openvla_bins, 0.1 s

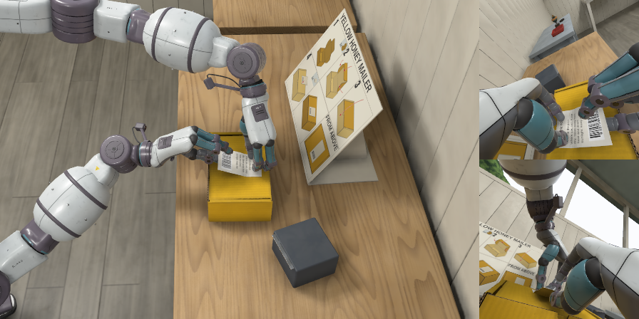R -46 -13 1475, 87 31 38, 49 -44 -76, 12, tips 22 35 153, 23 80 155, 9 54 93. L 40 -1 1489, -1 68 74, -40 -68 62, 20, tips 22 -37 153, 30 -78 155, 6 -78 154. Base. Camera 1197, 2 -68 -74

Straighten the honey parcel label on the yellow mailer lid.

128 128 128 128 128 128 23 128 128 128 128 128 128 128 128 128 128 128 128 128 128 128 42 128 128 128 128 128 128 128 128 128 128 128 128
